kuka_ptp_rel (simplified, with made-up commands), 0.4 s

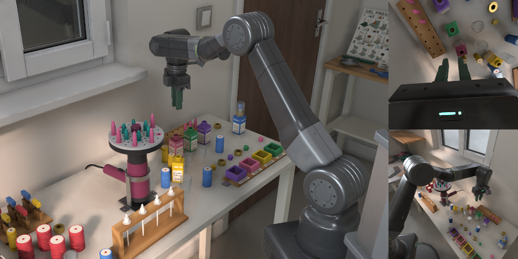R joints -28 52 48 0 80 -75, 669 252 192, 0 0 -100, -97 -22 0, 20. Torso joints 424. Base. Camera -715 583 831, 85 -24 -46, -26 -96 2

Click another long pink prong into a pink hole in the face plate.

PTP_REL {A1 5.72, A2 10.41, A3 -12.20, A4 0.08, A5 1.94, A6 -6.52}
